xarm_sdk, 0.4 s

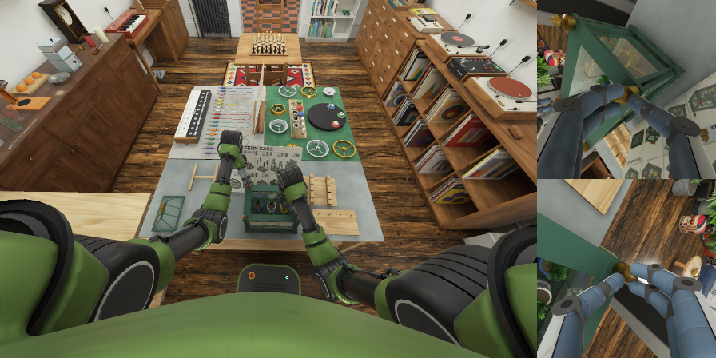R 370 -107 224, -45 -42 -79, -57 -54 62, 5, tips 0 -11 144, 12 13 146, -12 10 146. L 525 136 223, -53 -32 -78, 66 42 -62, 5, tips 0 10 144, 12 -12 146, -12 -13 146. Base. Camera 102 6 986, 51 2 -86, 5 -100 0
right.set_servo_cartesian([370.5, -107.5, 224.0, 141.9, 0.4, -47.0])
right.set_gripper_position(34)
right.move_thumb(0.0, -10.9, 144.3)
right.move_index(11.5, 12.7, 145.8)
right.move_middle(-11.5, 9.7, 145.9)
left.set_servo_cartesian([525.4, 135.9, 222.7, -141.5, -0.4, 122.0])
left.set_gripper_position(37)
left.move_thumb(0.0, 10.1, 144.0)
left.move_index(11.5, -11.7, 146.3)
left.move_middle(-11.5, -13.4, 146.0)
base.move(0.0, 0.0, 0.0)

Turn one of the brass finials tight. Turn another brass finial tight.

right.set_servo_cartesian([370.8, -110.3, 223.2, 141.8, 0.1, -55.8])
right.set_gripper_position(0)
right.move_thumb(0.0, -7.9, 143.3)
right.move_index(11.5, 10.0, 144.9)
right.move_middle(-11.5, 8.5, 144.6)
left.set_servo_cartesian([527.1, 129.2, 221.1, -142.1, 0.1, 92.5])
left.set_gripper_position(0)
left.move_thumb(0.0, 7.4, 143.0)
left.move_index(11.5, -7.3, 144.8)
left.move_middle(-11.5, -9.4, 144.7)
base.move(-0.2, 0.0, 0.0)
